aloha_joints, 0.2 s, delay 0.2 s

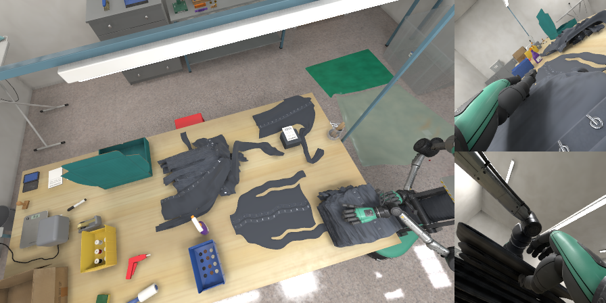R joints -5 28 -46 109 -122 -54 127, 425 -52 187, 97 16 -16, 16 1 99, 42, tips 15 18 125, 21 75 125, 4 76 126, -12 76 121, -28 78 109. L joints 48 11 -60 85 -11 -65 64, 615 -38 157, 42 -2 -91, -90 3 -42, 0, tips 64 -95 79, 23 -80 105, 5 -84 111, -13 -79 106, -32 -68 91. Torso joints 288. Base. Camera 1222 72 1450, 0 -44 -90, -99 15 -8
[0.843, 0.185, -1.051, 1.478, -0.189, -1.135, 1.116, 0.00, 0.064, -0.095, 0.079, 0.023, -0.080, 0.105, 0.005, -0.084, 0.111, -0.013, -0.079, 0.106, -0.032, -0.068, 0.091, -0.081, 0.491, -0.811, 1.897, -2.133, -0.939, 2.220, 0.44, 0.015, 0.018, 0.125, 0.021, 0.075, 0.125, 0.004, 0.076, 0.126, -0.012, 0.076, 0.121, -0.028, 0.078, 0.109, 0.288, 0.000, 0.000, 0.000]

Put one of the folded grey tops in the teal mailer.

[0.842, 0.186, -1.051, 1.479, -0.190, -1.134, 1.116, 0.00, 0.064, -0.096, 0.079, 0.022, -0.081, 0.105, 0.005, -0.084, 0.111, -0.013, -0.079, 0.106, -0.032, -0.068, 0.091, -0.052, 0.478, -0.806, 1.873, -2.123, -0.925, 2.225, 0.42, 0.015, 0.020, 0.125, 0.021, 0.076, 0.125, 0.004, 0.076, 0.125, -0.012, 0.076, 0.121, -0.028, 0.078, 0.109, 0.288, 0.000, 0.000, 0.000]
